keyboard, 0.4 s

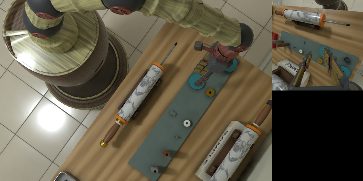R 228 1218 165, -24 93 -29, 25 35 90, 43. Base. Camera 1352, -1 100 9, 100 1 0

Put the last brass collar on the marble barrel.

> d19 f6 s15 e10 l13
